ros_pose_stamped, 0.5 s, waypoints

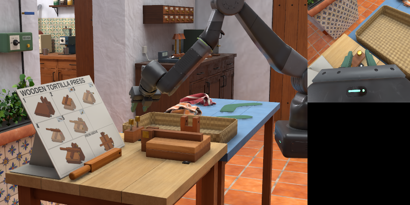R 714 -26 126, 35 -62 -70, -88 -48 -2, 39. Base. Camera 425 1796 468, 12 -98 -17, -99 -12 0
pose: {position: {x: 0.7138, y: -0.0262, z: 0.1259}, orientation: {x: 0.790, y: -0.475, z: 0.338, w: 0.191}}
gripper: {position: 0.0390}
base: {forward: 0.0000, left: 0.0000, turn_left: 0.000}

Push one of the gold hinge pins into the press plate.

pose: {position: {x: 0.7211, y: -0.0410, z: 0.0895}, orientation: {x: 0.788, y: -0.476, z: 0.340, w: 0.190}}
base: {forward: 0.0001, left: 0.0000, turn_left: 0.000}
